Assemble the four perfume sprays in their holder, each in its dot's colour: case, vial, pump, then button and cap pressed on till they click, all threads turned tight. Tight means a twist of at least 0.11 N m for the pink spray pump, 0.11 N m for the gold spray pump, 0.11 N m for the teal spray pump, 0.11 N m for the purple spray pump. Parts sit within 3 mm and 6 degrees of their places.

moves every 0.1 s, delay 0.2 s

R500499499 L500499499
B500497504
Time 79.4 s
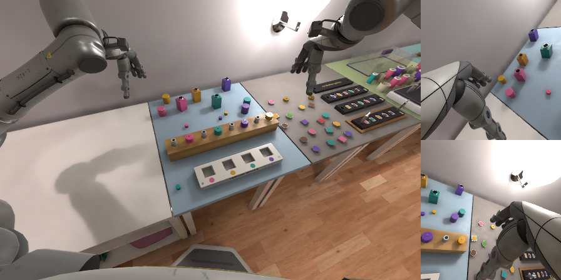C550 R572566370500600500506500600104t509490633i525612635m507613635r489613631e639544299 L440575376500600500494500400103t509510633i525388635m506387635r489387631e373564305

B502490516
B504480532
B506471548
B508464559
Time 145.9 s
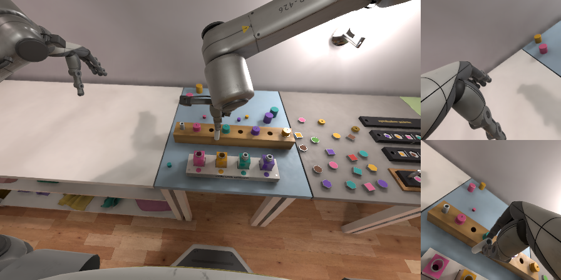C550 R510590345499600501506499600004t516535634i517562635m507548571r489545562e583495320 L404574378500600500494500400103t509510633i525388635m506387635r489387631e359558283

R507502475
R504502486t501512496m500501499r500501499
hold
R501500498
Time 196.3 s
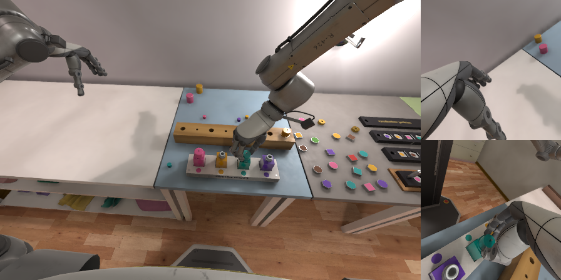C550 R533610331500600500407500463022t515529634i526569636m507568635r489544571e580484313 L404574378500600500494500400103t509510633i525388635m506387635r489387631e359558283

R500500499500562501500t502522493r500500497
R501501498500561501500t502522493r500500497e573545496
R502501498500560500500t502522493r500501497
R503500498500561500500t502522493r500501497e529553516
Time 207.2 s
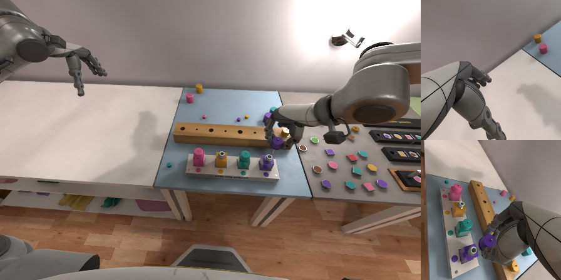C550 R552592330500600501432500573021t515530634i526567636m506567635r489545561e640502280 L404574379500600500494500400103t509510633i525388635m506387635r489387631e359558283

R501501499t501521494
R499505499t501521494
R498510499t501521494
R498513499t501521494
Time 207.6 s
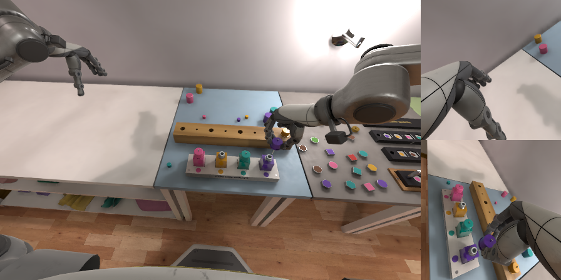C550 R552592330500600500431500573021t515530634i525567636m506567635r489546561e640503280 L404574379500600500494500400103t509510633i525388635m506387635r489387631e359558283

R500514499t501521494
R501518499t501521494
R501523499t501521494
R501524499t501521494
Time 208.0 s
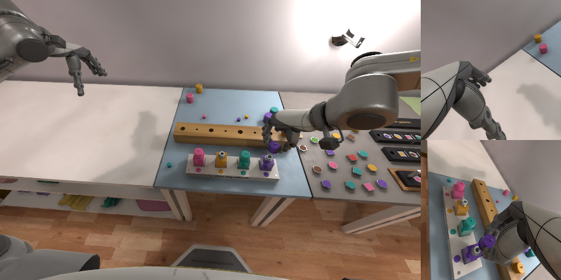C550 R552597330500600500431500573021t515530634i525567636m506567635r489546561e639504284 L404574379500600500494500400103t509510633i525388635m506387635r489387631e359558283

R501520499t501521494
R501515499t501521494
R501511499t501521494
R501508499t501521494i498487496
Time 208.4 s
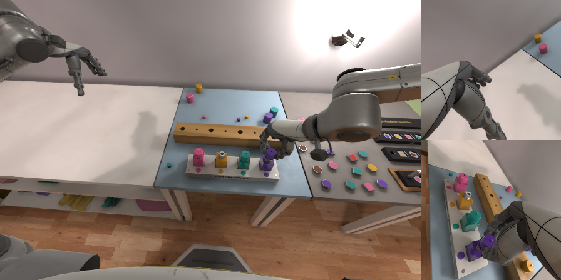C550 R552606330500600500431500573021t515530634i525567636m506567635r489546561e639509288 L404574378500600500494500400103t509510633i525388635m506387635r489387631e359558283

R500506499t501521494e497502506
Rt500521494m500493497
Rt500521494
Rt500521494
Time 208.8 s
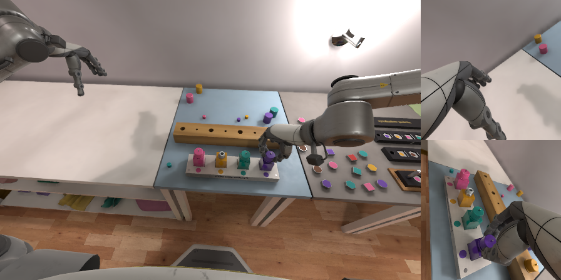C550 R552610330500600500431500573021t515529634i526566636m506567635r489546561e639511291 L404574379500600500494500400103t509510633i525388635m506387635r489387631e359558283

Rt500521494
R501504498499503500500t500521494
R501504497499518499500t500521494
R501504498499534499500t500521494
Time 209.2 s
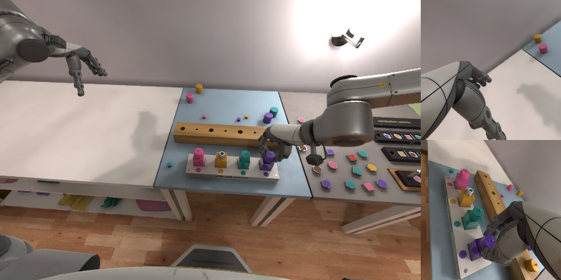C550 R552610331500600500432500573021t515529634i526566636m506567635r489546561e638511291 L404574379500600500494500400103t509510633i525388635m506387635r489387631e359558283

R501504499500546500500t500521494
R500504498500555500500t500521494e469520547
R500504498501560499500t500521494e454519559
R500504498500562499500t500521494m500493498e445521559
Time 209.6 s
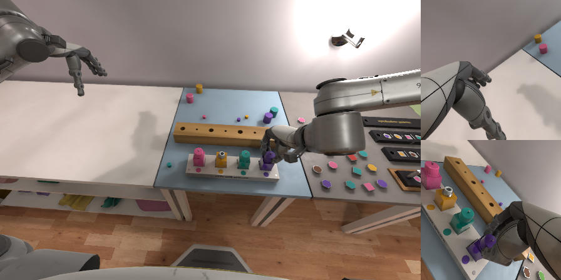C550 R552610331499600499474501597021t515529634i526566636m507567634r489546561e637517296 L404574379500600500494500400103t509510633i525388635m506387635r489387631e359558283

R500504498500562499500t502522493i498489496m500492496
R500504498499562498500t502522493e444515543
R500504498499562498500t502522494m500492497e444495533
R500503498499562498500t502521493e450486523
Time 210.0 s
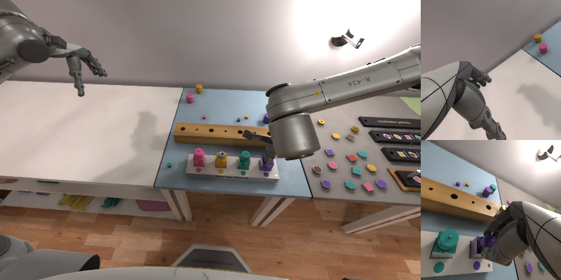C550 R552610331498600500557501582021t515530634i526566635m507567634r489546561e619524316 L404575379500600500494500400103t509510633i525388635m506387635r489387631e359558283

R500503498499562499500t502521494e464487514
R500503499499563499500t502521494m499491497
R500503499500563500500t502520494m499490496
R500503499500562500500t502520494e510519501
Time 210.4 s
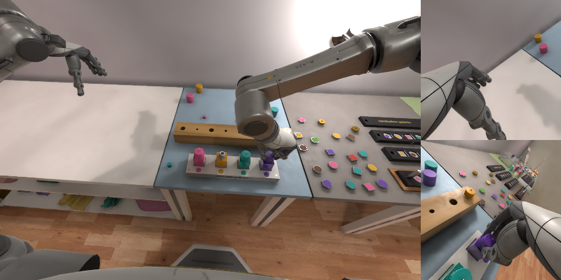C550 R553610330500600500600500509021t515530634i526567635m507568635r489546561e601520325 L404574379500600500494500400103t509510633i525388635m506387635r489387631e359558283

R501503499499562501500t502520494i498487496
R500503499499562501500t502520494
R500503499500562501500t502520494
R500503500500562501500t502520494
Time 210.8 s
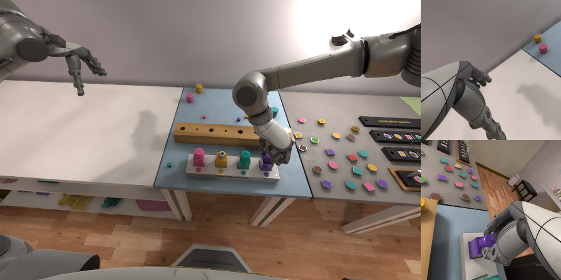C550 R552610330500600500571500429021t515530634i526567635m506568634r489546561e603526325 L404574378500600500494500400103t509510633i525388635m506387635r489387631e359558283

R501503500500562501500t502520494
R501503500500562501500t502520494
R501503500500562501500t502520494
R501502500500563501500t502520494
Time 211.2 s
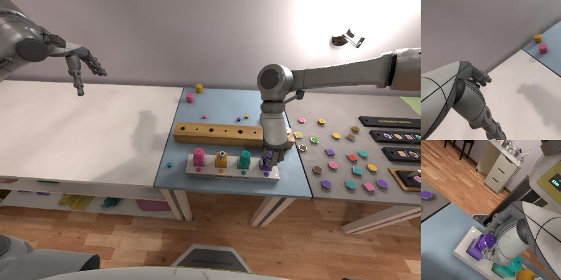C550 R552610330501600500492500400020t515530634i527567635m506567634r489546561e617532319 L404574378500600500494500400103t509510633i525388635m506387635r489387631e359558283

R501502499501563501500t502520494m500491497
R501502499501563501500t502520494
R502503499501563502500t502521494e530487458
R502503499501562502500t502521494
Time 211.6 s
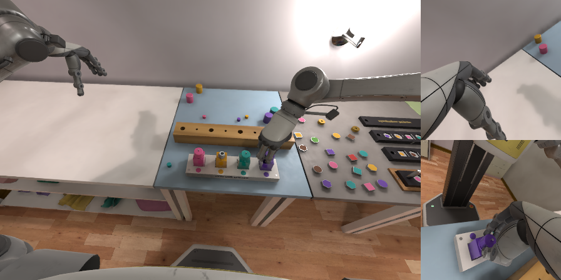C550 R552610330502600500418501442021t515530634i527566635m507567634r489546561e633532305 L404574378500600500494500400103t509510633i525388635m506387635r489387631e359558283

R502502499501558501500t502521494
R501502499500548501500t502521494e496462489
R501502499500537501500t502521494
R501502499500523501500t502521494
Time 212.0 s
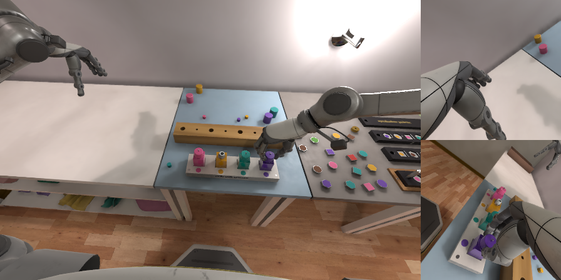C550 R552611331501600500402501522021t515530634i527566635m507567634r489546561e643523291 L404574379500600500494500400103t509510633i525388635m506387635r489387631e359558283

Rt502521494
R501502498t502522494
Rt503522494
Rt502517495i498491497m500493497
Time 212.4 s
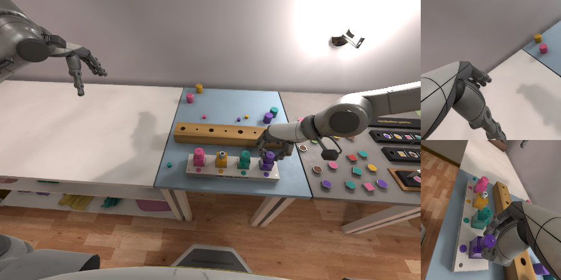C550 R552611330500600500412500547021t515529634i527566635m507567634r489546561e638510291 L404574379500600500494500400103t509510633i525388635m506387635r489387631e359558283

Rt501507499i499496499m500497499
Rt500499500i500501500m500501500
R501501498500499500500
Rt500499500i500501500m500501500
Ri500501500m500501500
R501499499500499500500t500498500i500502500m500502500
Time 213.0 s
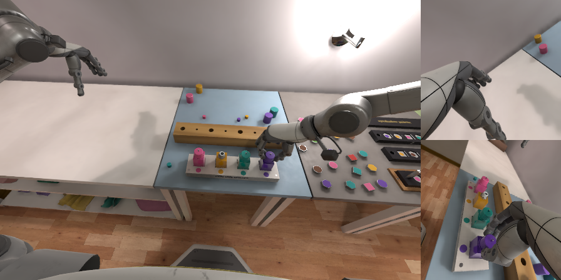C550 R552611330500600500412500547024t515528634i527568635m507568635r489546561e638510291 L404574379500600500494500400103t509510633i525388635m506387635r489387631e359558283

R500498499500493500500t499494500i500508500m500508501r500499503
R500497499500486500500t499492500i499513500m500513501r500499506
R501498499500472500500t499494500i499510500m500510500r500499506
R501499499501460500500t500498500m500504500r500499506
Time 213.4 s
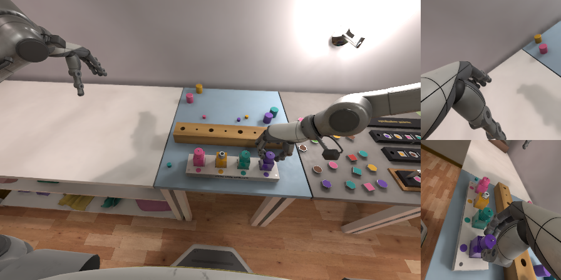C550 R552610330500600499410500543029t514525634i527571635m507572635r489546561e639512290 L404574378500600500494500400103t509510633i525388635m506387635r489387631e359558283

R501500499500450501500r500498505
R500499500500445501500
R499499500500442501500r500499502
R499500499500441500500e466511544
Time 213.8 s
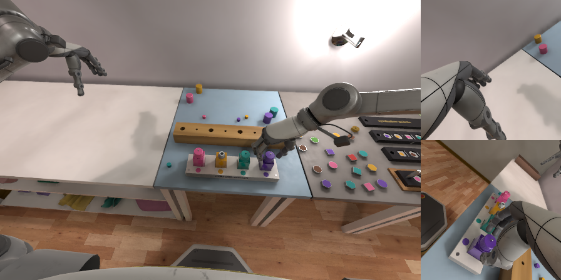C550 R552610330501600500400501493044t514520634i526581635m507581635r489544569e642527292 L403574379500600500494500400103t509510633i525388635m506387635r489387631e359558283

R500500499500440499500
R500499499500441499500
R500499500500441499500
R500500500501441499500e454495535
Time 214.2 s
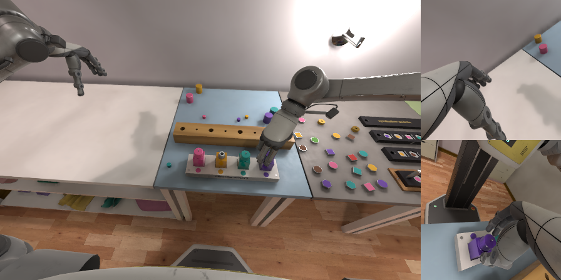C550 R552610330499600500438499422044t514520634i526581635m507580635r489543571e631532307 L404574378500600500494500400103t509510633i525388635m506387635r489387631e359558283

R500500500501441498500
R501499499501441498500
R501500499501440498500
R501500499501440499500
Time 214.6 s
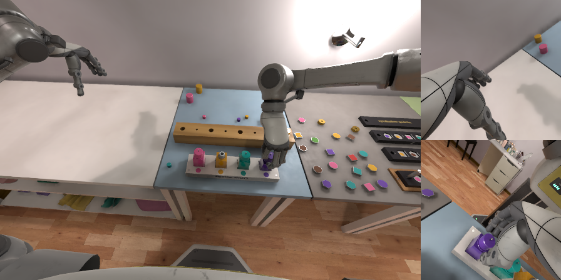C550 R552610330498600499516500401044t514520634i526581635m507580635r489543571e615531320 L404574378500600500494500400103t509510633i525388635m506387635r489387631e359558283

R501499500502441499500e471480510
R501499500502441499500e471468506
R501499500502440499500
R501499500501440499500e488474498
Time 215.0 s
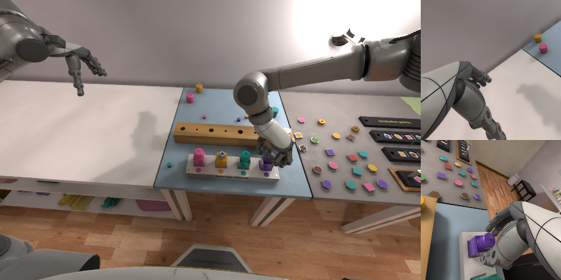C550 R552610330498600499584501446044t514520634i526581635m507580635r489543571e603527325 L404574378500600500494500400103t509510633i525388635m506387635r489387631e359558283

R502499500501441499500
R502499500501441500500
R501499499501442500500e517480486
R501499499501441500500
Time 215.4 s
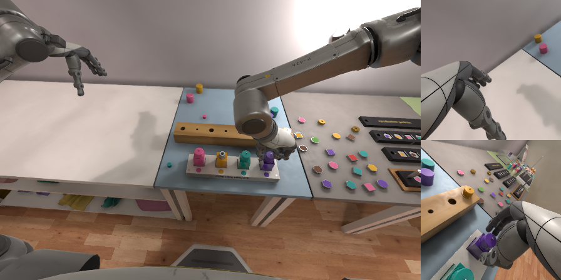C550 R552610330500600499596500527044t514520634i526581635m507580635r489543571e599516324 L404574378500600500494500400103t509510633i525388635m506387635r489387631e359558283

R501498499500441500500
R501498499500441501500
R501499498500441501500
R501499498501441501500
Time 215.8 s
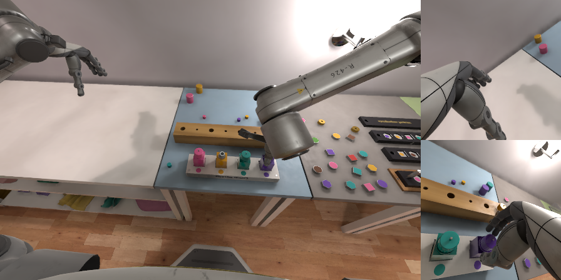C550 R552610330501600499545501590044t514520634i526581635m507580635r489543571e609509317 L404574378500600500494500400103t509510633i525388635m506387635r489387631e359558283

R501499499501441501500e536484455
R501499499500442502500
R501498500500458502500
R501497501500480502500
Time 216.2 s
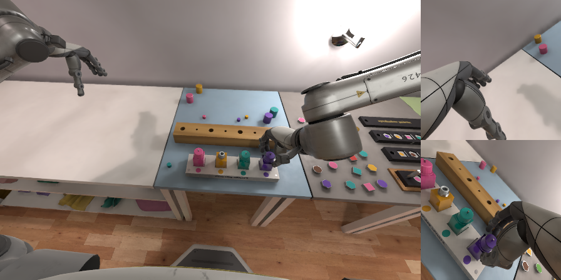C550 R552610330502600500463501593044t514520634i526581635m507580635r489543571e627503300 L404574378500600500494500400103t509510633i525388635m506387635r489387631e359558283

hold
R501499500
R501499499500501501500t500501500i500499500m500499500
Rt501504500i500495500m500496500
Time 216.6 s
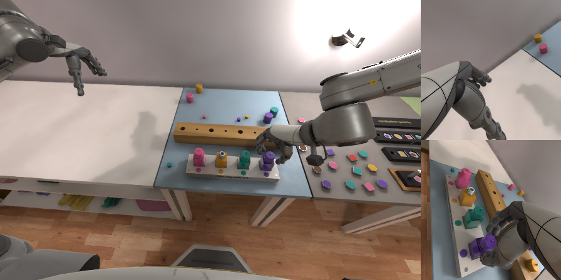C550 R552610330501600500431501572044t514520634i526581635m507580635r489543571e626496295 L404574379500600500494500400103t509510633i525388635m506387635r489387631e359558283

R500499499t501508500i500492500m500492500
R500499500500501500500t502510500i500490500m500490500
Rt502511500i500489500m500489500
R501499499500501500500t502510500
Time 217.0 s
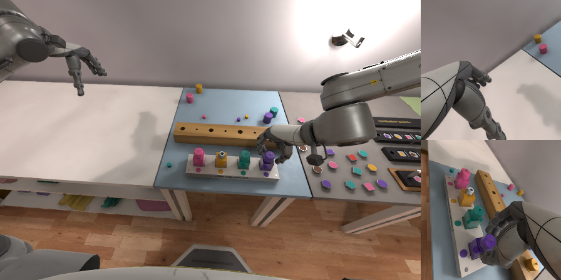C550 R552610330500600500431500573036t514524634i526576636m507576635r489543571e626496295 L404574378500600500494500400103t509510633i525388635m506387635r489387631e359558283

Rt500500499i500499500m500499500
R501500498500506500500t501509497i499496498m500496497r500500499
R500501498500513500500t502517495i498492497m500492496r500500497
R500501499500528500500t502522493i498490496m499489495e509524509
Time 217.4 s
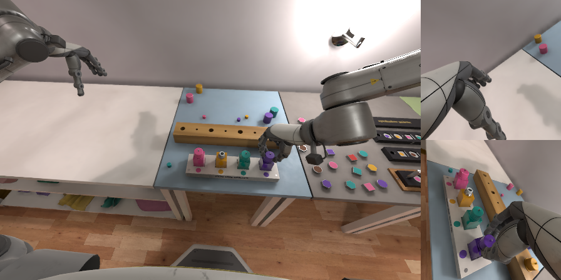C550 R552609330500600500432500574024t515529635i526569636m507570637r489543571e626496295 L404574378500600500494500400103t509510633i525388635m506387635r489387631e359558283

R501500499500545500500t502521493m499490496r500500497e496526523
R500500499501557500500t502521493i498490497m499489496r500500497
R500500499501560499500t502521494i498489497r500500497e459520550
R499500499501560499500t502520494r500500497
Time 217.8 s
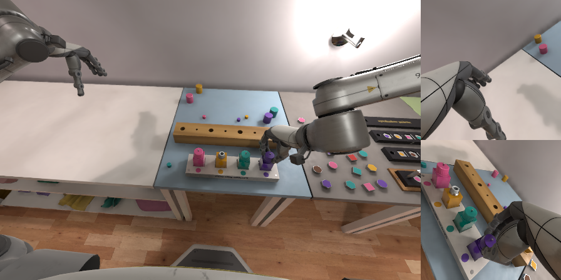C550 R552610330500600499464501593021t515531634i526568635m506569635r489543568e628504298 L403574379500600500494500400103t509510633i525388635m506387635r489387631e359558283

R500500499500560499500t502521494r500501497e448517544
R500500498500561499500t502521494m500490496r500501497
R500500499500561499500t501521493r500501497
R500500499500560499500t501521493r500501498e473521521
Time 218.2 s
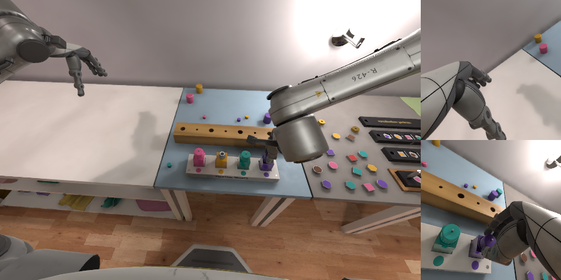C550 R552610330499600500546501589021t515531634i526568635m506569635r489544564e612512316 L404575378500600500494500400103t509510633i525388635m506387635r489387631e359558283

R501500499499560499500t501521493e480516514
R501500498499561499500t501521493r500502499e485507509
R500500499499561500500t501521494
R500500499500560500500t501521494e506512501
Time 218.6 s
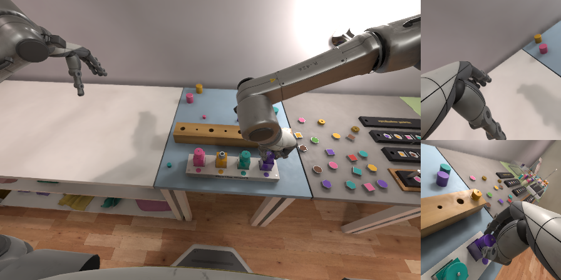C550 R552610330499600500597500524021t515531634i526568635m506569635r489545561e600519325 L404574378500600500494500400103t509510633i525388635m506387635r489387631e359558283

R501500499500560500500t501521494
R501500499500560500500t501521493
R501500499500560501500t501521493
R501500499500560501500t501521493
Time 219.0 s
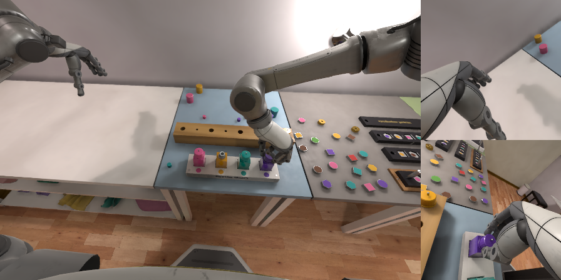C550 R552610330501600500581500442021t515531634i526568635m506569635r489547560e602524325 L404574378500600500494500400103t509510633i525388635m506387635r489387631e359558283

R501500499500560501500t501521493
R501500499500560501500t501521493
R501500499500560501500t501521493
R501500499501560501500t501521493
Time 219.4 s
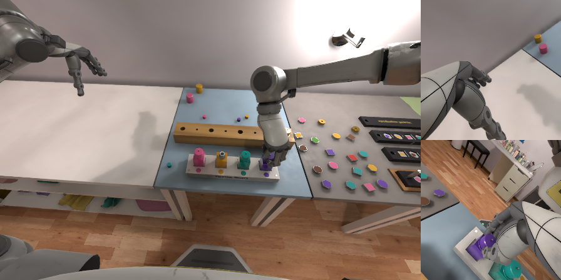C550 R552610330501600500510500400021t515531634i526568635m506569635r489547560e614530320 L404574378500600500494500400103t509510633i525388635m506387635r489387631e359558283

R501500499501560501500t500521493
R501500499501560501500t500521493
R501500499501560501500t500521494
R501500499501560501500t500521494e526483461
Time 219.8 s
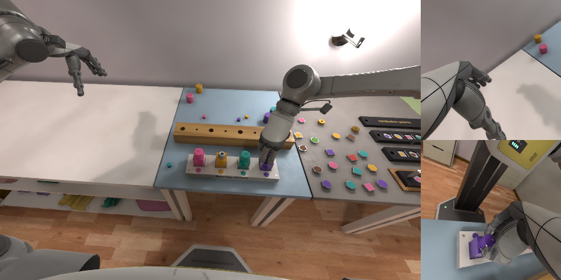C550 R552610330502600500432501427021t515531634i526568635m506569635r489547560e631531307 L404574378500600500494500400103t509510633i525388635m506387635r489387631e359558283

R501500499502560501500t500521493
R500499499502554501500t500521493
R500500499502544501500t500521493
R500499499501530501500t500521493
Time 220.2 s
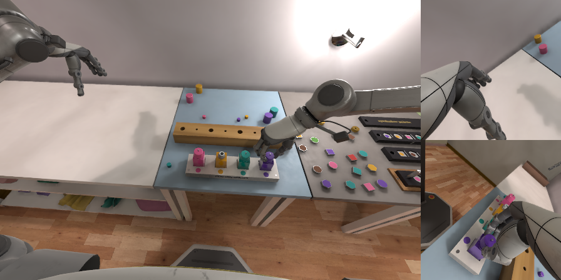C550 R552611330502600499400502503021t515531634i526568635m506569635r489547560e642524292 L403574378500600500494500400103t509510633i525388635m506387635r489387631e359558283

R500499499500514501500t500521494
R500499499500504500500t500521494
Rt500521493
Rt500521493
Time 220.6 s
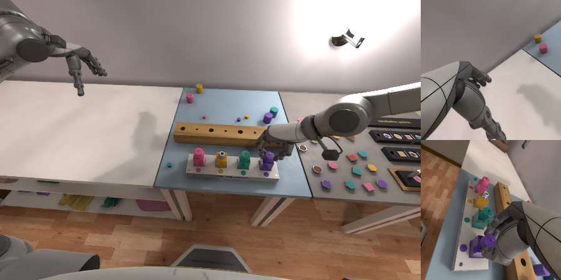C550 R552611330500600500411500546021t515531634i526568635m506569635r489547560e638509291 L404574379500600500494500400103t509510633i525388635m506387635r489387631e359558283

Rt500521493
Rt500521493
Rt500521493
R499499499t499521494
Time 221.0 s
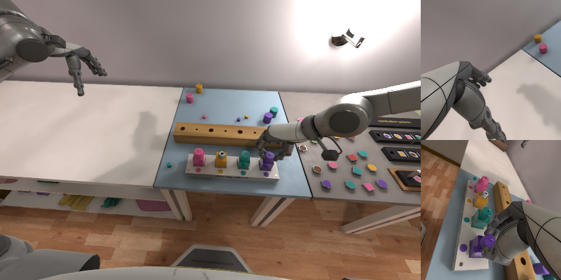C550 R552611330500600500412500547021t515531634i526568635m506569635r489547560e637508291 L404574378500600500494500400103t509510633i525388635m506387635r489387631e359558283

Rt499521494
Rt499521493
Rt499521493
Rt499521493
Rt499516496i499492498m500493498
Rt500505499i500497499m500497499
Rt500499500i500501500m500500499
R500499498500499500500m500501500
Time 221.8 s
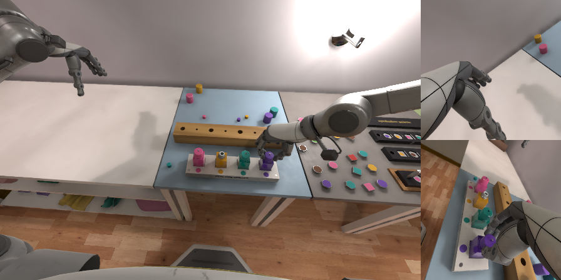C550 R552611330500600500412500547021t515531634i526568635m506569635r489547560e636508291 L404574378500600500494500400103t509510633i525388635m506387635r489387631e359558283

Rt500500499m500501500
Rt500500499i500501500m500501500
R500500499500498501500t500498500i500503500m500503500
R500500499500492500500t499494500i500509499m500508499r500499503
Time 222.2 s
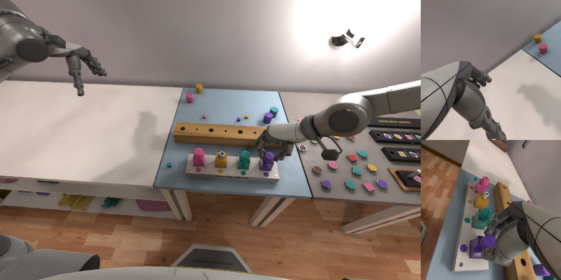C550 R552610330500600499411501546025t515529634i526570635m506570635r489547560e637509291 L404574378500600500494500400103t509510633i525388635m506387635r489387631e359558283

R501501499500485500500t499491501i500510500m500510500r500499506
R501500499500471500500t499494500m500507500r500499506
R501500499500458501500r500499506
R501500500500449501500r500498505
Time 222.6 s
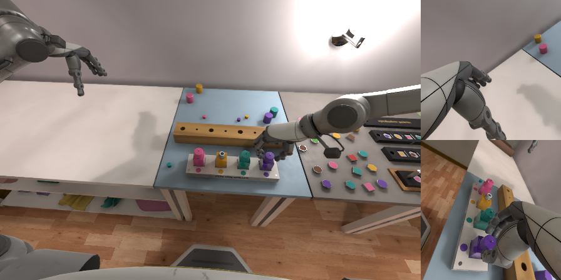C550 R552611330501600499407501536038t514523634i526577635m506578635r489546563e640515290 L404574378500600500494500400103t509510633i525388635m506387635r489387631e359558283

R500500500500444501500
R499499499500441501500r500499502e473516540
R499499499500440500500
R499500499500440499500
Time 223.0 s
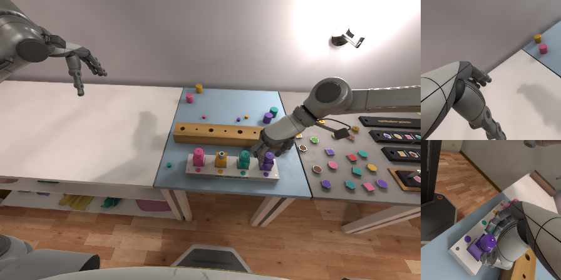C550 R552611330500600500405500470044t514521634i526580635m506581635r489544570e640530296 L403574379500600500494500400103t509510633i525388635m506387635r489387631e359558283

R500500499500442499500
R500499500500459499500
hold
R501500499501496499500
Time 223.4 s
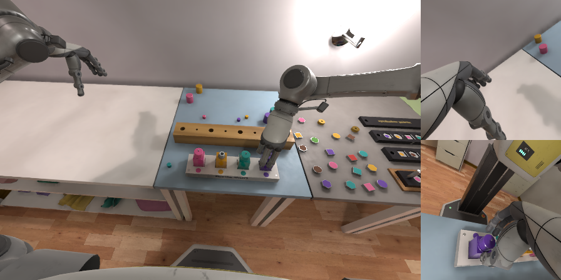C550 R552611330499600500458499409044t514520634i526580635m506581635r489543571e626533312 L404574378500600500494500400103t509510633i525388635m506387635r489387631e359558283

hold
hold
R501500500500500499500
hold
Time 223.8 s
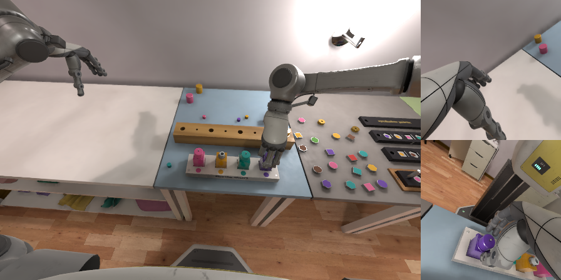C550 R552611330499600500474500404044t514520634i526580635m506581635r489543571e623533315 L404574378500600500494500400103t509510633i525388635m506387635r489387631e359558283

Rt500502500i500497500m500497500
Rt501506500i500493500m500494500
Rt501509500i500490500m500491500
R501499499500501500500t502511500i500489500m500490500
